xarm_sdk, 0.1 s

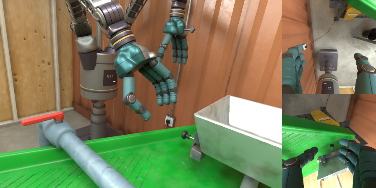R 978 -430 1087, 50 26 -83, 3 95 32, 85, tips 0 -60 232, 37 53 234, 0 53 234, -37 53 234. L 753 -16 1218, 0 0 -100, 0 -100 0, 202, tips 0 120 232, 37 -117 234, 0 -117 234, -37 -117 234. Camera 1299 -899 1295, -62 73 -29, 74 67 10
right.set_servo_cartesian([977.5, -430.2, 1086.6, 159.0, 27.6, 168.2])
right.set_gripper_position(359)
right.move_thumb(0.0, -60.0, 232.0)
right.move_index(36.8, 53.4, 234.5)
right.move_middle(0.0, 53.4, 234.5)
right.move_ring(-36.8, 53.4, 234.5)
left.set_servo_cartesian([752.7, -16.1, 1218.0, -179.9, -0.1, 0.0])
left.set_gripper_position(850)
left.move_thumb(0.0, 119.6, 231.8)
left.move_index(36.8, -116.9, 234.5)
left.move_middle(0.0, -116.9, 234.5)
left.move_ring(-36.8, -116.9, 234.5)

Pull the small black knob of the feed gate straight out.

right.set_servo_cartesian([1024.3, -416.7, 1067.0, 155.0, 32.5, 165.2])
right.set_gripper_position(344)
right.move_thumb(0.0, -59.0, 231.9)
right.move_index(36.9, 52.3, 234.5)
right.move_middle(0.0, 52.3, 234.5)
right.move_ring(-36.9, 52.3, 234.5)
left.set_servo_cartesian([752.6, -16.0, 1218.0, -180.0, 0.1, 0.0])
